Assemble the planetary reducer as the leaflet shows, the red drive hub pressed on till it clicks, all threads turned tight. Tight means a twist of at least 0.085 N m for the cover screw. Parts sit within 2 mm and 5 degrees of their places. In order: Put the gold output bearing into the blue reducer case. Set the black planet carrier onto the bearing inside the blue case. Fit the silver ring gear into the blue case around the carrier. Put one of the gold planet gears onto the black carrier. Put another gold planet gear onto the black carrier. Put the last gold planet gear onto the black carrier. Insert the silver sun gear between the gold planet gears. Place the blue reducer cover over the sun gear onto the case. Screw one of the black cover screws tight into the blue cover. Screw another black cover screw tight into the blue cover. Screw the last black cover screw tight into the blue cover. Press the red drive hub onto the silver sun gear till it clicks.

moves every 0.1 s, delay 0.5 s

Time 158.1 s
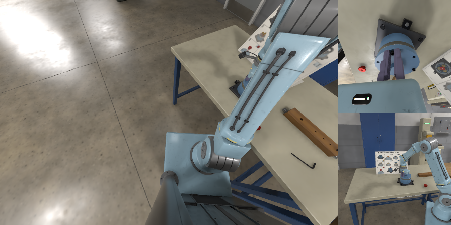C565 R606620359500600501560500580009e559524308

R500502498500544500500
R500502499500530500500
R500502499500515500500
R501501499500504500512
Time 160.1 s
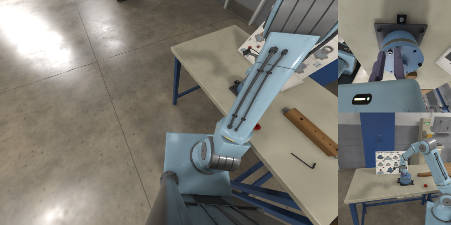C565 R607619360500600500557500582021e560524308

R496500498500445499500
R497500496500446499500
R498500495500446499500
R499500495500445500500
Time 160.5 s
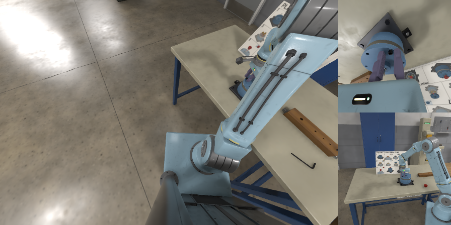C565 R605619360500600500483500599021e563523305

R499500496500446500500
R500500496500447500500
R501500495500447499500
R502500495500447499500
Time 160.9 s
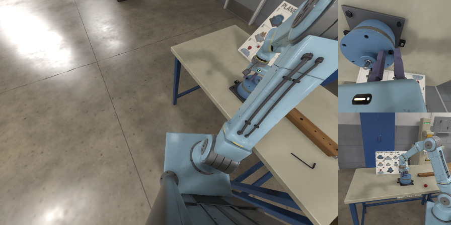C565 R603619359500600500416500554021e567522302

R503500497500447500500
R504500498500447500500e514501492
R505500498500448500500
R505501498500448500500
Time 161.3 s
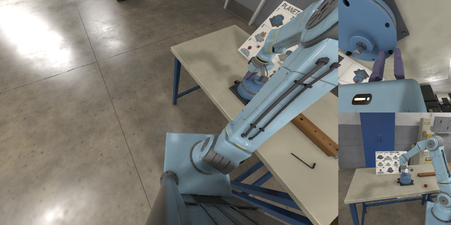C565 R603619357500600499406500465021e571521297

R504502500500449500500
R502502503500458500500
R501501505500470500479
R500501504500485500500
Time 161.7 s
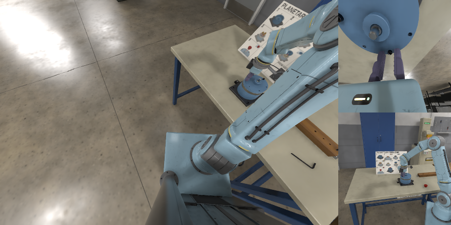C565 R604619355500600499460500408021e576521294

R500501501500495500500
R500500500
hold
hold
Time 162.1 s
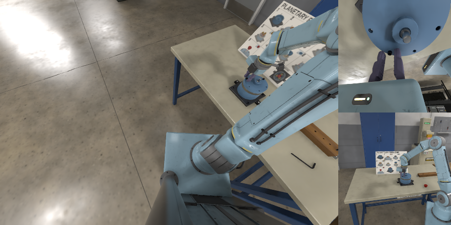C565 R606620356500600499522499403021e580522293

hold
hold
R500500500500513500500
R499500501500527500500
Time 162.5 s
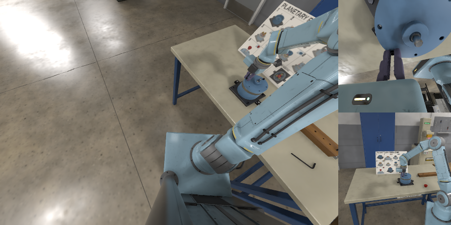C565 R606620357501600500536499407009e581523293

R499500501500540500500
R499500501500549500500
R499500501501554500500
R500500501501556500500
R500500502500554500500
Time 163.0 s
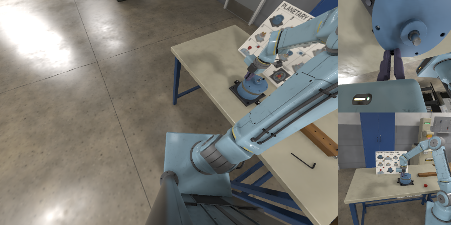C565 R606620357500600499518499402009e580523294

R501500502500554500500
R501500501500556500500
R502500501500555500500
R502500501500555500500
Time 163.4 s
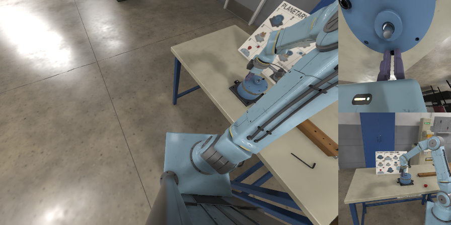C565 R605620357500600500452500412008e577522296

R502500501500555500500
R503500500500556501500
R503500500500556501500
R503500499499555501500
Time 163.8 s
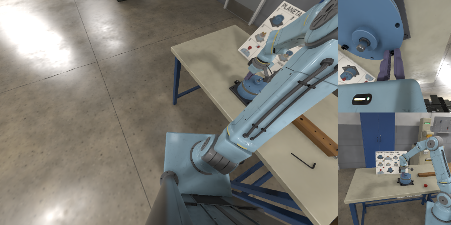C565 R604620357500600500401500485008e571522299

R503500498499556501500
R503501498499556500500
R502501498499557500500
R502501497500558501500
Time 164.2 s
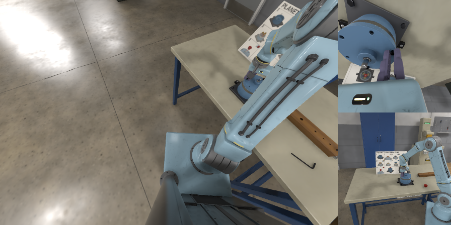C565 R605620358500600500422499562008e567522302

R502501497500559501500
R501501496499558501500
R501501496499558501500
R500501496499558501500
